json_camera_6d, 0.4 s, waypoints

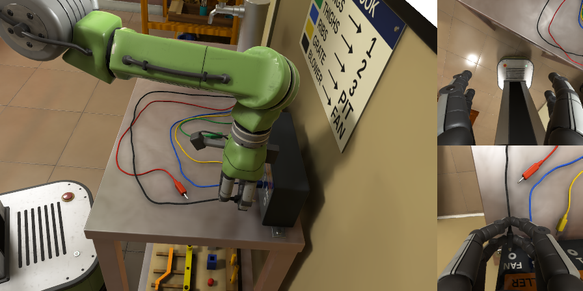R 26 94 619, -15 72 67, 6 -67 74, 0, tips 18 -3 146, 18 5 148, -18 10 146, -18 -11 146. L -326 -334 799, -11 73 68, 41 65 -64, 126, tips 18 74 147, 18 -74 147, -18 -74 147, -18 74 147. Base. Camera 539, 11 -73 -68
{"right": {"position": [0.026, 0.094, 0.619], "rotation": [-0.987, -0.150, -0.053, 0.063, -0.674, 0.736], "gripper": 0.000, "thumb": [0.018, -0.003, 0.146], "index": [0.018, 0.005, 0.148], "middle": [-0.018, 0.010, 0.146], "ring": [-0.018, -0.011, 0.146]}, "left": {"position": [-0.326, -0.334, 0.799], "rotation": [0.907, -0.205, 0.367, 0.406, 0.654, -0.639], "gripper": 0.126, "thumb": [0.018, 0.074, 0.147], "index": [0.018, -0.074, 0.147], "middle": [-0.018, -0.074, 0.147], "ring": [-0.018, 0.074, 0.147]}, "base": [0.000, 0.000, 0.000]}

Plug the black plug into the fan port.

{"right": {"position": [0.028, 0.095, 0.621], "rotation": [-0.988, -0.147, -0.051, 0.063, -0.675, 0.735], "gripper": 0.000, "thumb": [0.018, 0.026, 0.127], "index": [0.018, -0.038, 0.114], "middle": [-0.018, -0.030, 0.119], "ring": [-0.018, 0.029, 0.119]}, "left": {"position": [-0.328, -0.334, 0.799], "rotation": [0.907, -0.205, 0.367, 0.406, 0.653, -0.639], "gripper": 0.126, "thumb": [0.018, 0.074, 0.147], "index": [0.018, -0.074, 0.147], "middle": [-0.018, -0.074, 0.147], "ring": [-0.018, 0.074, 0.147]}, "base": [0.000, 0.000, 0.000]}
